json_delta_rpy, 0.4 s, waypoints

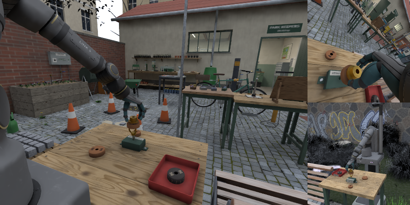R 523 6 136, -1 1 -100, 80 -60 -2, 47, tips 12 9 104, 17 68 105, 4 69 105. Base. Camera 0 -298 361, 90 36 -25, 38 -92 2

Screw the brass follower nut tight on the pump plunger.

{"arm": {"position": {"x": 0.1, "y": 0.9, "z": 1.1}, "rotation": {"roll": 0.2, "pitch": -0.6, "yaw": 19.7}, "grip": 0.59, "thumb": {"thumb_x": 0.1, "thumb_y": -0.6, "thumb_z": -0.1}, "index": {"index_x": 0.0, "index_y": 0.1, "index_z": 0.0}, "middle": {"middle_x": 0.0, "middle_y": 0.2, "middle_z": 0.0}}, "base": {"forward": 0.1, "left": 0.0, "turn_left": 0.0}}
